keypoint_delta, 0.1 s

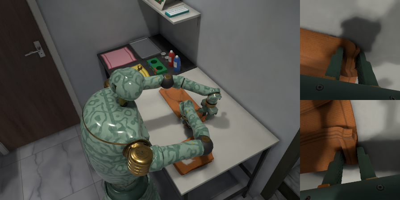R 152 1175 934, 11 98 16, 44 9 -90, 26. L 271 1175 1000, -14 99 4, 44 9 -90, 25. Base. Camera 1990, -6 70 71, 100 8 0

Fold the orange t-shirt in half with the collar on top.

R498501504504502493499500504 L499503503497499505502500496 B500500500
